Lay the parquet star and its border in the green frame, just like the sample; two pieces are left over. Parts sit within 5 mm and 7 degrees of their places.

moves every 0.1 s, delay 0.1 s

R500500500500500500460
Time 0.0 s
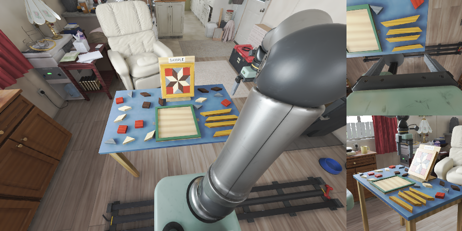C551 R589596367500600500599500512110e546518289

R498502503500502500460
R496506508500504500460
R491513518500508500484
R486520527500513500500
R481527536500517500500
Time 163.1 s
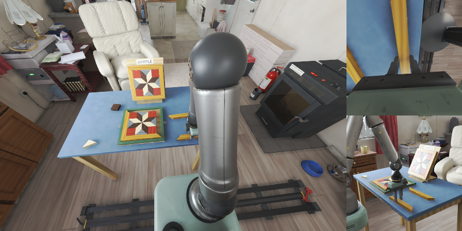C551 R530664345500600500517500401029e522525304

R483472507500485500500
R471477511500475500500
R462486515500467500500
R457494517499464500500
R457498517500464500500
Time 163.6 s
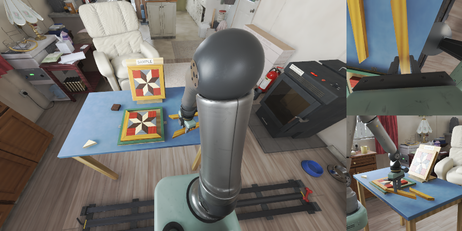C551 R518652350500600500551500414029e522521295

R457500517500464500500
R457500517500463500500
R457501516500463500500
R457501516500464501500
R461503515500468501500
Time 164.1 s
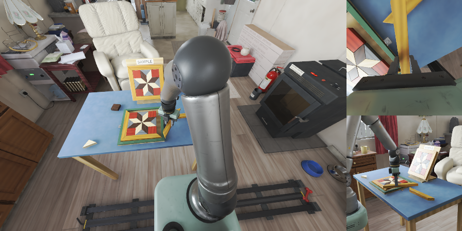C551 R494652359501600500595499468029e514526302

R468505513501473500500
R479506508501482500500
R488507504500490500500
hold
R499501501500499500500
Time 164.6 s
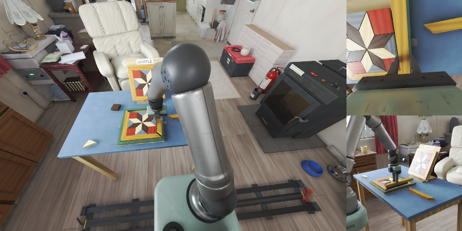C551 R479655364500600500599500511029e509531309

hold
hold
hold
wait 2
R501503499
R501506499
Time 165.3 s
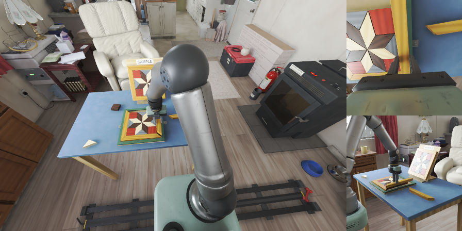C551 R479655365500600500599500512029e509531309

R500508499500501500500
R500508499
R498506499
R495503499
R496502499
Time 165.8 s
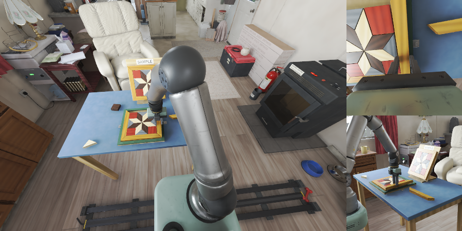C551 R479659364500600500599500511029e507533311

R499502500
R500504500
R500505500
R500505500
R500503500
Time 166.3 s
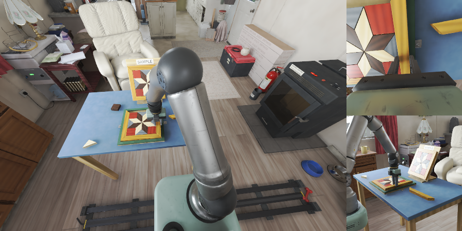C551 R478661364500600500599500511029e506534312

hold
hold
R500500500500500500510
R500500500500500500507
hold
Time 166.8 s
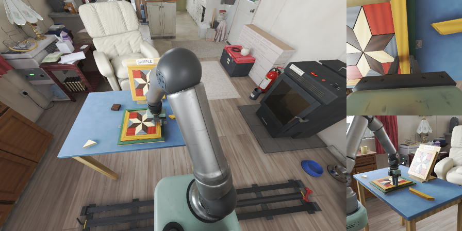C551 R478662364500600500599500511037e506534312

hold
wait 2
R500493500
R503486501500503500500
R514482507500514500500
R525482514500526501510
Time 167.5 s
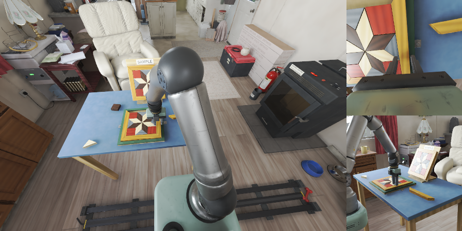C551 R478659364500600500600500509036e507533311

R532488518500534501500
R536494520500538500500e502500501
R537498520500540500500
R537500520500540500500
R538501521500540500500
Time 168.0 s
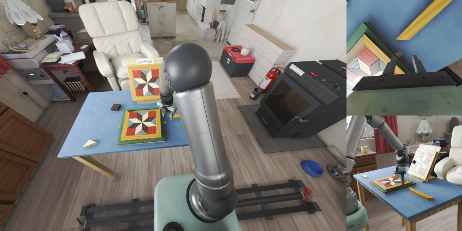C551 R495653374499600500585500448046e510531310

R537502521500539500500
R535503519500536499500
R530505516500532499500
R521508512500523500500
R513509507500513500500
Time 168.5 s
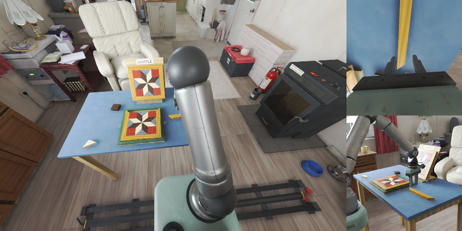C551 R514655385500600500531500405046e511536317

R506505503500506500500
hold
hold
hold
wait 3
R500505500
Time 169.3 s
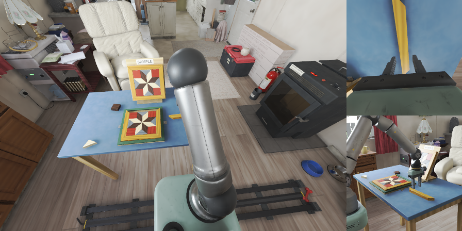C551 R518657387500600500518500402046e511537320

R499511500500499500500
R499514500
R500514500
R501513500
R500510500
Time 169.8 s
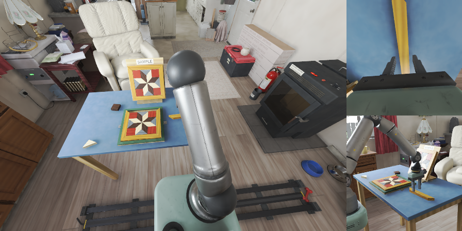C551 R517662387500600500519500402046e510540323

R500505500
R500502500
R500501500
R500500500500500500476
R500500500
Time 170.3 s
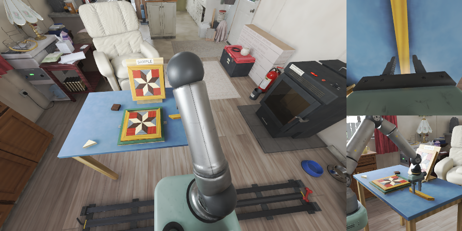C551 R518665387500600500519500402046e510541324

hold
hold
R500500500500500500492
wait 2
R500494500
R498486500
R491478501
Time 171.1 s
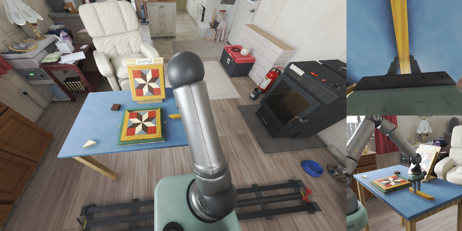C551 R517663387500600500519500402029e510541324

R480474503
R464478505500501500500
R451485506
R445493507500502499500
R444497507
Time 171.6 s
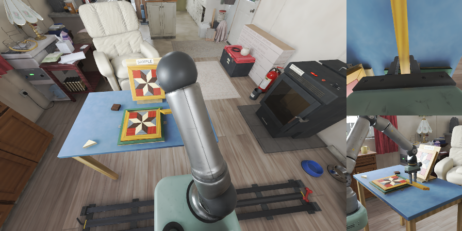C551 R500653389500600500518500402029e505538317

R443499507500501500500
R443500508500501501500
R444500508501502501500
R445500507501502500500
R444501507
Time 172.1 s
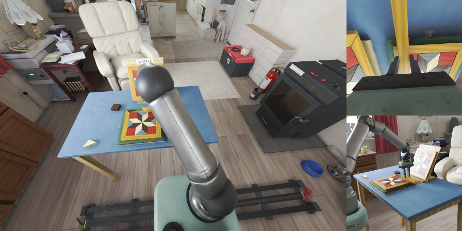C551 R468652392500600500514500401029e491546317

R445502507500501500500
R451503506500502501500
R459504505
R472506504
R485507502
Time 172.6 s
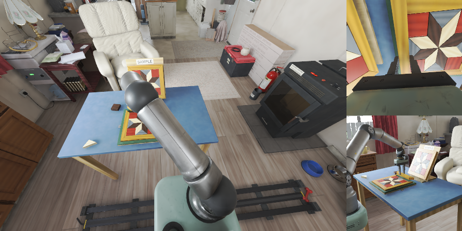C551 R442654395500600500512500401029e479560320

R495504501
hold
R500500500
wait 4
R501502499
R501505499
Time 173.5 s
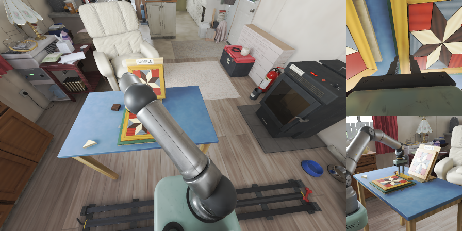C551 R439656396500600500512500401029e477563320

R500507500
R500508500500500499500
R500506497
R499503495
R499501497
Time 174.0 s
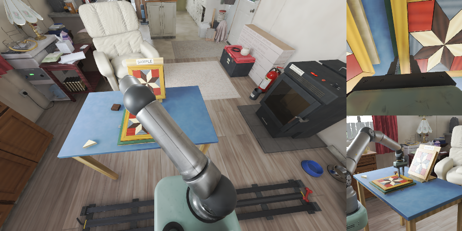C551 R440660394500600500512500401029e476564321

R500502499
R500504500
R500505500
R500504500
R501502500
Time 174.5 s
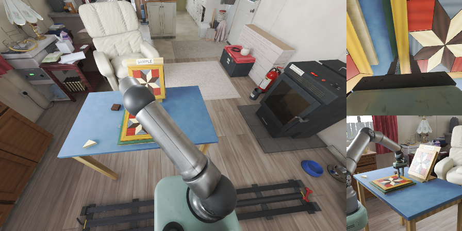C551 R439661394500600500512500401029e476564320

hold
R500500500
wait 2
R500500500500500500510
R500500500500500500507
hold
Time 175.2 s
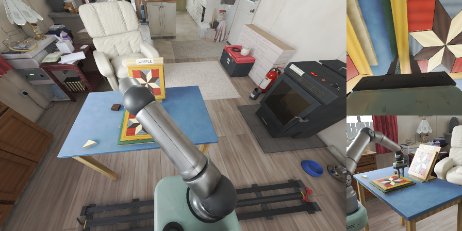C551 R439662394500600500512500401039e476565321

hold
hold
hold
R500494500
R500486499
R500475495
